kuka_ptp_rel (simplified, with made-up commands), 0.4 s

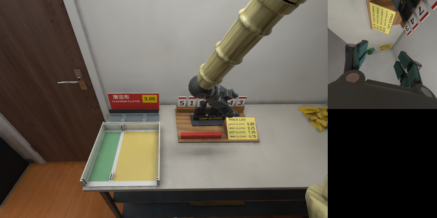R joints 147 11 9 125 -87 -66 8, 634 -389 285, 15 -79 -60, 86 -20 48, 80. Torso joints 678. Base. Camera 134 -11 735, 75 -10 -65, -13 -99 0

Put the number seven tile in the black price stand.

PTP_REL {A1 -0.85, A2 7.26, A3 -0.77, A4 -4.73, A5 -4.32, A6 7.55, A7 32.94}
GRIP(62.5)
SET_torso({t1 -1.3})
